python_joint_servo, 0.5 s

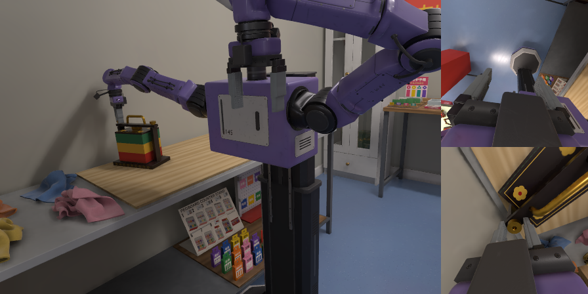R joints 140 61 -98 37 80 -105 131, 111 -849 231, 0 0 -100, 28 96 0, 38. L joints 159 59 62 115 4 -135 104, 350 240 409, 0 0 -100, 0 -100 0, 94. Torso joints 732. Base. Camera 846 646 510, -66 -70 -28, -71 70 -8
right.servo_j([2.449, 1.071, -1.704, 0.641, 1.390, -1.840, 2.282])
right.gripper.move(0.038)
left.servo_j([2.775, 1.026, 1.076, 2.000, 0.072, -2.361, 1.815])
left.gripper.move(0.094)
torso.move(0.732)
base.move(0.000, 0.000, 0.000)

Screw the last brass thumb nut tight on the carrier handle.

right.servo_j([2.495, 0.913, -1.716, 0.727, 1.380, -1.925, 2.358])
left.servo_j([2.772, 1.026, 1.076, 1.997, 0.070, -2.361, 1.813])
